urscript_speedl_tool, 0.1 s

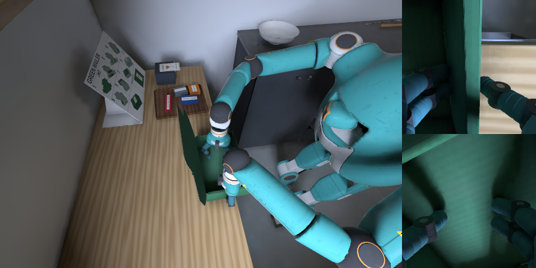R 63 688 397, 0 99 -15, 98 -3 -19, 47, tips 0 -32 145, 12 32 146, -12 32 147. L 91 674 238, 0 100 -2, 11 -2 -99, 25, tips 0 16 143, 12 -27 146, -12 -25 147. Base. Camera 1508, 0 80 60, 100 0 0

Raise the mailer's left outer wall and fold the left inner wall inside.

speedl(in_tool([0.000, 0.000, 0.000, 0.00, 0.00, 0.00]), a=5) # right
rq_move(137) # right
set_thumb([0.000, 0.000, 0.000]) # right
set_index([0.000, 0.000, 0.000]) # right
set_middle([0.000, 0.000, 0.000]) # right
speedl(in_tool([0.000, 0.000, 0.000, 0.00, 0.00, 0.00]), a=5) # left
rq_move(241) # left
set_thumb([0.000, -0.026, -0.005]) # left
set_index([0.000, 0.027, -0.005]) # left
set_middle([0.000, 0.024, -0.005]) # left
set_base([0.000, 0.000, 0.00])
